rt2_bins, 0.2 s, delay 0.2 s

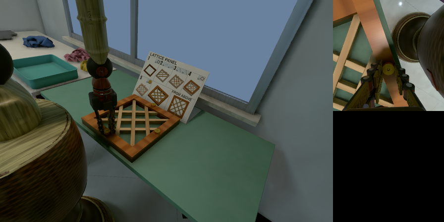R 293 -93 64, 0 1 -100, -92 38 0, 26. Base. Camera -67 -546 567, 73 37 -57, 52 -85 12

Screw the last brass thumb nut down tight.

0 128 127 128 128 128 91 224 128 128 128
